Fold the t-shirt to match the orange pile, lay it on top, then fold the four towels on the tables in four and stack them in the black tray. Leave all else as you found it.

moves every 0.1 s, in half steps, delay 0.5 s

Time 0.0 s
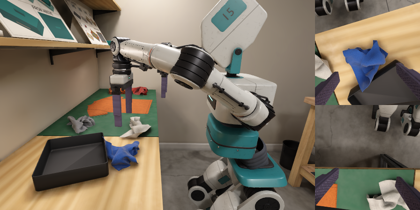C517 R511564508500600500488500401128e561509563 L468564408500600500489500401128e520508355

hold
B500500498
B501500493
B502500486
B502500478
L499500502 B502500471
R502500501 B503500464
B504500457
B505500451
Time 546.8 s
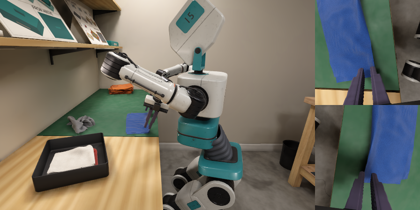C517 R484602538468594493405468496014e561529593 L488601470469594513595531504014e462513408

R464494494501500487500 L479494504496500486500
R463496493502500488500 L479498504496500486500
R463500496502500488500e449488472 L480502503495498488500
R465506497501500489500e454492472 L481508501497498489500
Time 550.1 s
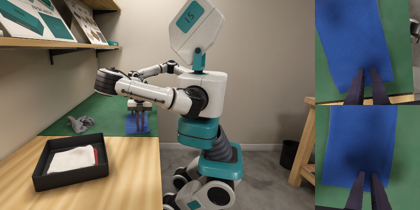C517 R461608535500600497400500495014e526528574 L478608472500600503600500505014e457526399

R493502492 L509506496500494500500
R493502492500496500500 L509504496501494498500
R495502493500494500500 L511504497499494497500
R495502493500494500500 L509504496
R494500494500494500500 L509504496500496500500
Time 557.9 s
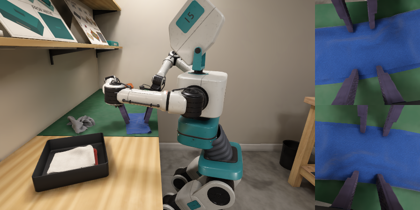C517 R483607504473596497488500599040e529512569 L456607500533594504512500401041e456543426

R500504500
hold
hold
hold
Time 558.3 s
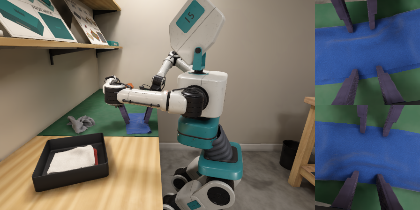C517 R483607504473596497488500599040e529513569 L456607500532595504512500401041e456543426

R499506502 L502508501500500500500
R499504502500500500495 L502508501500500500495
hold
R499506502500500500495 L502506501500500500494
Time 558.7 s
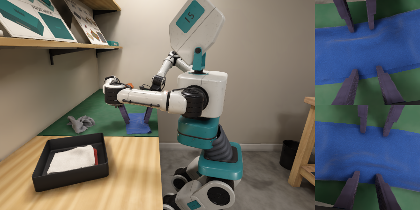C517 R483607504473596497488500599036e529513569 L456607500533594504512500401041e456543426

hold
R499504502500500500494 L501506498501500498495
L501508498
R499506502
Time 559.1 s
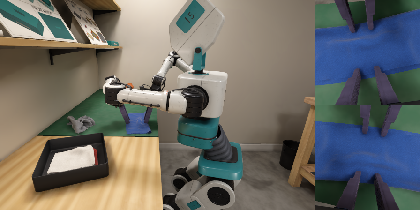C517 R483607504473596496488500599031e529513569 L456607500533594504512500401032e456543426

hold
R499506502501500498495 L502510501498500499494
hold
R500504500500500500494 L500510500500500500495
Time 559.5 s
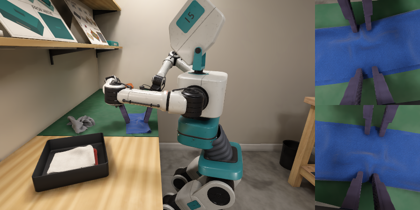C517 R483607504472596496487501599021e529513570 L456607500533594504512500401022e456543425

R500506500
R499506502500500500494 L501508498500500500494
R499506502501500498494 L501510498500500500494
hold
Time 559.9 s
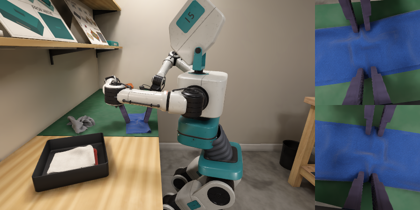C517 R483607504473596496487500599017e529513570 L457607500533594504512500401016e456543426

hold
hold
L500510500498500499490
hold
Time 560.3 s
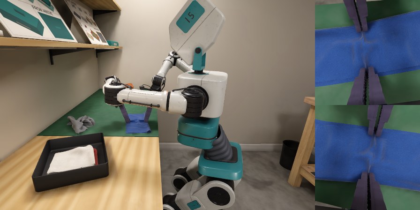C517 R483607503473596496487501599003e529513570 L457607500533594505512501401006e456543425

hold
hold
R499508502
hold
R499506502 L500510500
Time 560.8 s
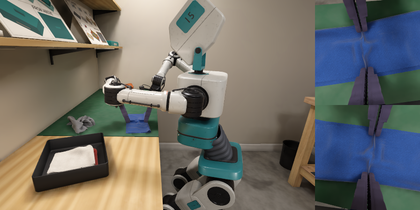C517 R483607503473596496487500599003e529513569 L457607500533594504512501401003e456543425

hold
hold
hold
hold
hold
R499508502 L500508500
hold
R499506502 L500510500
hold
hold
hold
hold
hold
R499508502
hold
R499506502 L500508500
hold
L500510500
hold
hold
hold
R499508502
hold
R499506502
hold
hold
hold
hold
R499508502 L500508500
hold
R499506502 L500510500
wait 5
R499508502
hold
R499506502
hold
hold
hold
hold
R499508502 L500508500
hold
hold
R499500502 L500502500
R501492503 L500494500
R500484500 L500486500
R501478498 L500478500500498500500
R500476500 L500476500
R499474502 L499474502
R502472501 L499472502
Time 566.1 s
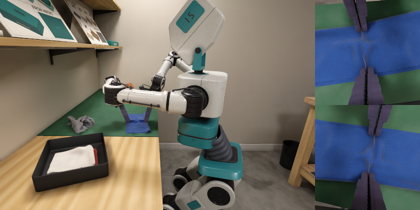C517 R483607504473596496487500599002e529513569 L457607500533594504512500401003e456543425

R500470500501500503500 L500470500
R500468500 L500468500
R502468501 L500466500
R500464500 L500466500
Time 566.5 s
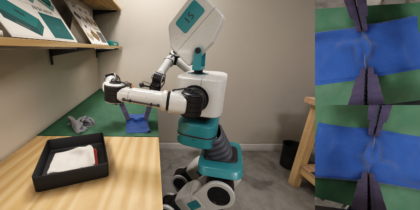C517 R483603503473596496487500599002e530511570 L457603500533594504513500401003e456541425

R499462502 L498462499
R499460502500498500500 L498460499498496499500
R499458502501494498500e518484501 L500458500498494499500
R499454502501492498500 L498454499500494500500
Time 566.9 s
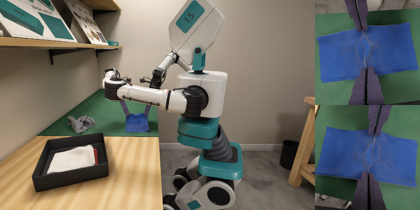C517 R483596504472596497487500599002e533509570 L457596500533594504513500401003e457538426

R498452503500494500500 L497452498500492500500
R497452505500494500500 L497450498500492500500
R496452507500492500500 L498452499500492500500
R493452508500492500500 L497452498500492500500
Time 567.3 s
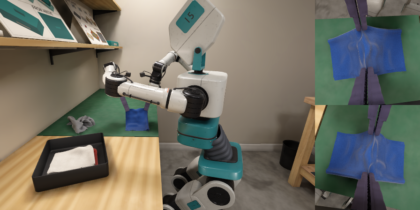C517 R483587504472596496486500599002e536506571 L456587500533594504514499401003e457534426

R492456509500492500500 L496456500500492500500
R490460510502486501500 L494460499502486501500
R488464514503478502500 L491464500503478502500
R481466517505474503500 L486466501506474501500
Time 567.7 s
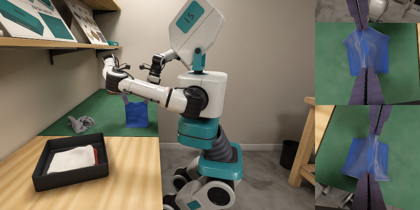C517 R483577505473596495482500598002e540504572 L456578500533594506519500402003e458530427

R475470520507474504500 L483468502508472502500
R470472525507472504500 L480470503507472504500e501480469
R467472525507472504500 L480472503507472504500
R467474530507474504500 L482474504507472504500
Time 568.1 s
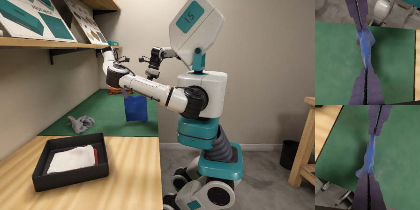C517 R481566507473596493472499596002e542503573 L455567500531594510529501404003e459525426

R466476527507474504500 L483476502505474503500
R469476526507474504500 L486478501505474503500
R473478524509474505500e500500500 L490478501506474506500
R476480526508474507500e503500502 L494480503508474507500
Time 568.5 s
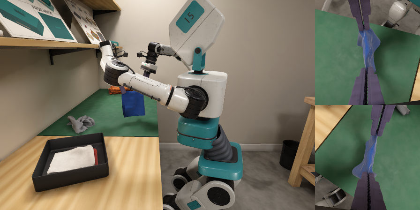C517 R475560512472596492452494588002e542504574 L451560500526594521548506412003e459521420

R477480524507476508500 L494482506505476507500
R477482524505476507500 L495482509505476507500
R480484523505478507500 L497484510505476507500
R481486522505478507500 L497484510506478506500
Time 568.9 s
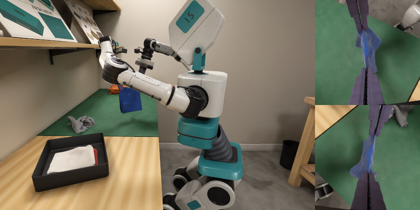C517 R468554518471595491436488576002e541506575 L447555501518594530564511424003e460518415

R483486522505480507500 L497486510506480506500
R483488522505480507500 L498488512503480506500
R485488519503482506500 L499488513503480506500
R486490517504484505500 L500490512503482506500
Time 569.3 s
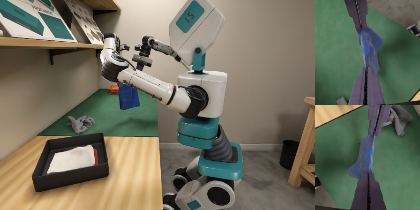C517 R464551523468594490425482564002e541507575 L446551502508593535575518436003e461515411

R487492515504484505500 L500492509504486505500
R488494514504486505500 L500492509504486505500
R490494513503488504500 L500494509503488504500
R495496509 L502496505502494501500
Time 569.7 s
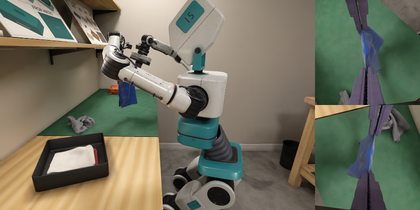C517 R460548527465593488417475550002e542509577 L446548504498592539583524450003e462513409

hold
hold
hold
hold
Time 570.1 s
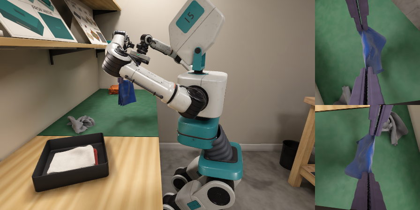C517 R457546531463592486412471538002e541510578 L446546507488590541588529462003e463510408

hold
hold
hold
hold
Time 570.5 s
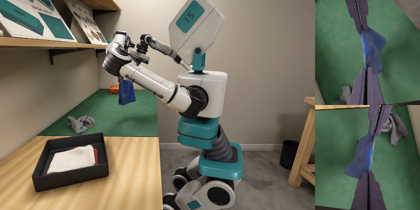C517 R457545532463592486412470537002e541511578 L446545507488590542589529464003e464510409

hold
hold
hold
hold
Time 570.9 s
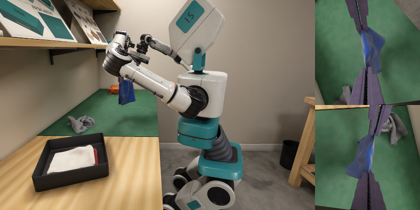C517 R457545532463592486412470537002e541511578 L446545507488590541589529464003e464510409

hold
hold
B500500504
B500500514
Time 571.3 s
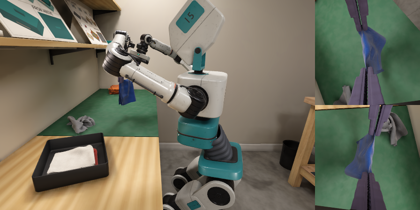C517 R457545532463592486412470537002e541511578 L446545507488590541589529464003e464510409

B500500526
R499500497 L497500496500498500500 B500500537
R499500497 B500500547
R499500497 B500500557
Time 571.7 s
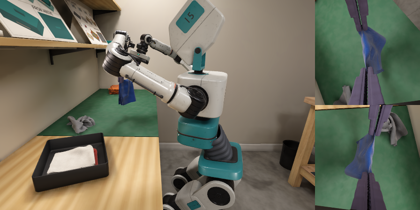C517 R456545532463592485412470537002e541511578 L446545507488590541589529464003e464510409

B500500564
B500500570
L501500498 B500500574
B500500577
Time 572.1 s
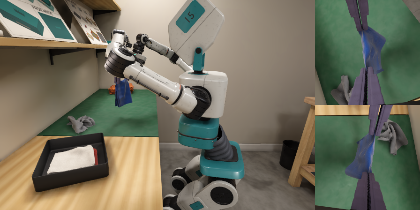C517 R450545522465592482409470529002e533511576 L442545496484590540592529472003e467510402

B500500577
R499500497499498502500 B500500576
B500500573
R500500500 B500500569
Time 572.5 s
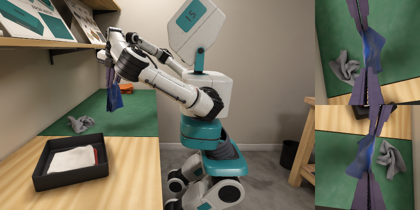C517 R440545497469592476405471510002e511511567 L437545470476590536595529491003e480510384

B500500562
R501498503 B500500554
L499500502 B500500545
B500500535
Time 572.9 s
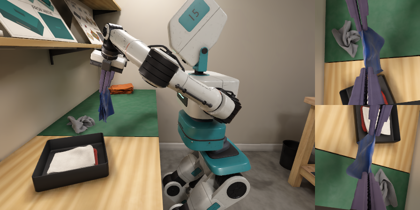C517 R435545466475592469406470487002e488511551 L438546440468590529595529514003e500510365

R499500502 L499500502 B500500524
B500500512
R500500504500502500500 L498500503
hold
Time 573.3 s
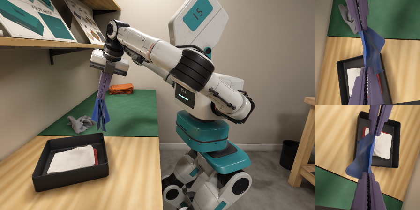C517 R436545443481592465409470470002e471511535 L444545417463590523591529531003e519510354

R499500502
L501500498
hold
hold
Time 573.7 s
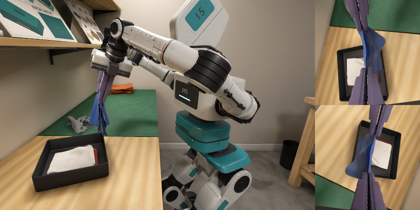C517 R437545435483592464411470465002e466511527 L446545409462590521589529536003e528510351

hold
hold
hold
hold
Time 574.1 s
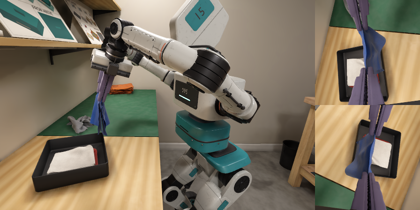C517 R437545435483592464411470465002e466511527 L446546410462590521589529536003e527509352

hold
hold
hold
R494502494498500503500 L494502494498500503500
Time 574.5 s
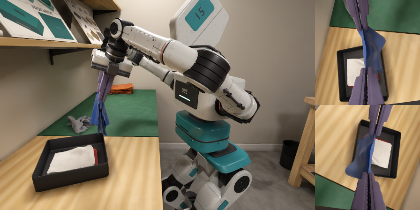C517 R437545435483592464411470465002e466511527 L446546410462590521589529536003e527509351

R489502487497500510500 L488502489497500510500
R484504484496500511500 L484504484496500511500
R483504481495500513500 L483504481495500513500
R478506481495500513500 L479504479494500515500
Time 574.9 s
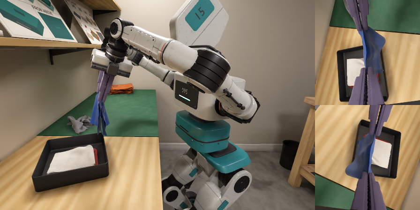C517 R437545435483592464411470465002e466511527 L446546410462590521589529536003e527509351

R478506478494500515500 L478504478494500515500
R477506476493500517500 L475506479494502515500
R472506475493502517500 L472506477493502517500
R471506474493502517500 L471506474494500519500
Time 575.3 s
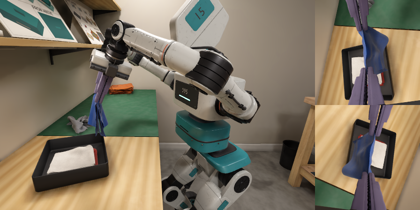C517 R434546433477589461413463466002e466511527 L444546407456588518587536535003e528510350

R469506473492500518500 L469506473493500521500
R467506473493500521500 L466506472493500521500
R466508472493500521500 L463506472491500520500
R462508470490500522500 L462508470490500522500
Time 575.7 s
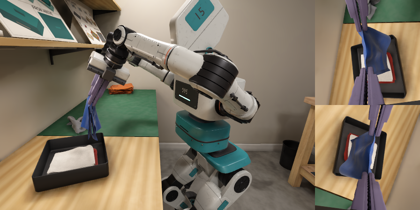C517 R430547428468585458418453468002e465512527 L439547403448584515583545533003e530512347

R458506469490500522500 L459508470492502523500
R455508470493500517500e494506485 L456506468494502519500
R451506468495500513500 L452506466495500513500
R442506465496500511500 L442506465496500511500
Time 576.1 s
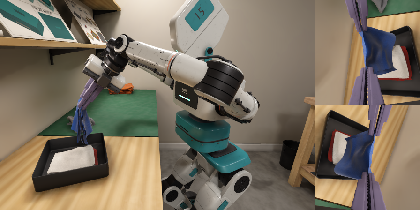C517 R423548423457578454425441471002e464513526 L432548398436576511575559529003e532515344

R435506461495500509500 L434508463497500510500e480512512
R428506460495500509500 L429506458497500510500
R428506460497500510500 L428504460496500511500
R427506462496500511500 L427506459496498511500
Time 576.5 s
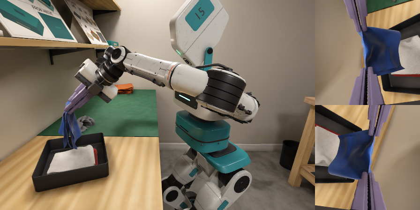C517 R412550415445567450435428475002e463516523 L422550390424565507565572524003e533519341

R427506462496502511500 L427506462497498510500
R433506465497502510500 L434506466497500510500
R441506470495500509500 L441506470496500511500
R452508475494500510500 L452508475496500511500
